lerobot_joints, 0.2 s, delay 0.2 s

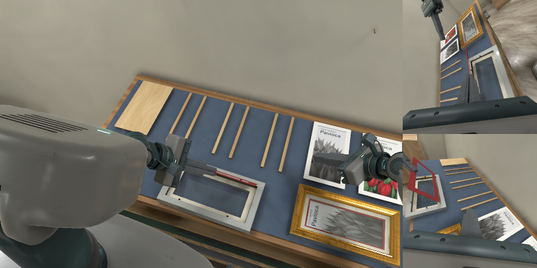R joints 30 53 -33 95 -88 57 -45, 652 -287 154, 38 67 -64, 87 -49 0, 0. L joints 12 12 -28 131 -150 87 -58, 505 -5 153, 44 -58 -68, -83 3 -56, 1. Torso joints 773. Base. Camera -16 -173 1004, 59 22 -78, 34 -94 -1
{"right_j1.pos": 30.5, "right_j2.pos": 52.6, "right_j3.pos": -33.0, "right_j4.pos": 95.4, "right_j5.pos": -88.4, "right_j6.pos": 56.8, "right_j7.pos": -44.8, "right_grip.pos": 0, "left_j1.pos": 11.9, "left_j2.pos": 12.3, "left_j3.pos": -28.2, "left_j4.pos": 131.0, "left_j5.pos": -149.6, "left_j6.pos": 87.1, "left_j7.pos": -57.9, "left_grip.pos": 1, "t1.pos": 773.1, "forward.pos": 0.0, "left.pos": 0.0, "turn_left.pos": 0.0}

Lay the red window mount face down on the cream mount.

{"right_j1.pos": 30.5, "right_j2.pos": 52.6, "right_j3.pos": -33.0, "right_j4.pos": 95.4, "right_j5.pos": -88.4, "right_j6.pos": 56.8, "right_j7.pos": -44.8, "right_grip.pos": 0, "left_j1.pos": 11.7, "left_j2.pos": 12.4, "left_j3.pos": -28.1, "left_j4.pos": 130.8, "left_j5.pos": -149.4, "left_j6.pos": 86.8, "left_j7.pos": -58.0, "left_grip.pos": 0, "t1.pos": 773.1, "forward.pos": 0.0, "left.pos": 0.0, "turn_left.pos": 0.0}
